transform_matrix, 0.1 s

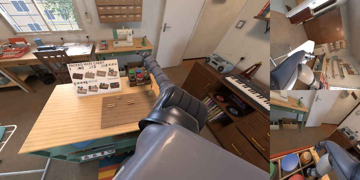R 427 -780 149, 19 -1 -98, -5 -100 0, 65, tips 15 6 124, 24 87 126, 7 86 125, -10 40 66, -22 39 59. L 555 337 573, 96 -23 17, -28 -86 42, 96, tips 15 12 123, 21 -106 124, 4 -106 125, -13 -107 122, -28 -104 102. Base. Head -57 47. Camera 94 -66 675, 37 -56 -74, -83 -55 0
right matrix: 0.981 -0.054 0.188 0.427 -0.054 -0.999 -0.007 -0.780 0.188 -0.003 -0.982 0.149; gripper: 0.065; thumb: 0.015 0.006 0.124; index: 0.024 0.087 0.126; middle: 0.007 0.086 0.125; ring: -0.010 0.040 0.066; little: -0.022 0.039 0.059
left matrix: -0.054 -0.282 0.958 0.555 0.449 -0.864 -0.229 0.337 0.892 0.418 0.174 0.573; gripper: 0.096; thumb: 0.015 0.012 0.123; index: 0.021 -0.106 0.124; middle: 0.004 -0.106 0.125; ring: -0.013 -0.107 0.122; little: -0.028 -0.104 0.102
base: 0.000 0.000 0.000
head: -0.987 0.828

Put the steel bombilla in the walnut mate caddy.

right matrix: 0.981 -0.053 0.186 0.420 -0.053 -0.999 0.000 -0.771 0.185 -0.009 -0.983 0.152; index: 0.024 0.088 0.126; middle: 0.007 0.087 0.125; ring: -0.010 0.040 0.065; little: -0.021 0.039 0.059
left matrix: -0.054 -0.282 0.958 0.555 0.450 -0.863 -0.229 0.337 0.892 0.418 0.174 0.573
